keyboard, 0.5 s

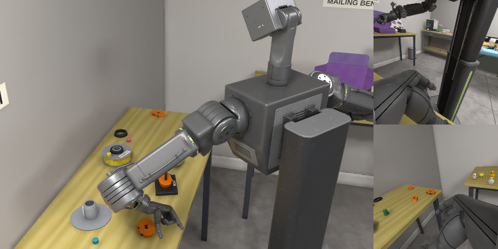R 338 839 1604, -76 64 -4, -5 0 100, 44, tips 12 0 104, 13 78 105, 5 36 62, -9 34 55, -18 33 50. L -33 937 1049, 42 67 -61, -82 0 -57, 47, tips 12 3 105, 13 -78 107, 5 -37 62, -8 -34 55, -18 -33 50. Base. Camera 1000, 1 46 89, 100 -2 0

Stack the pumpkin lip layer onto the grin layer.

L> x1 B -7 96 -16.3
